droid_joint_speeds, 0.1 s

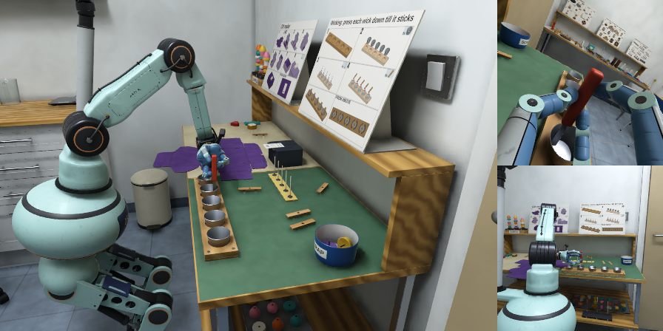R joints -21 38 120 -71 99 -99, 344 -100 112, 0 -100 3, -100 0 0, 26, tips 0 -11 147, 21 14 148, -21 16 148. Torso joints 152. Base. Camera 249 -1063 503, 19 91 -38, 98 -21 -1

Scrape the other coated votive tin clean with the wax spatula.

[-0.22, 0.00, 0.05, 0.22, 0.06, 0.08, 0.92, 0.000, 0.000, 0.000, 0.000, 0.000, 0.000, 0.000, 0.000, 0.000, 0.000, 0.000, 0.000, 0.00]
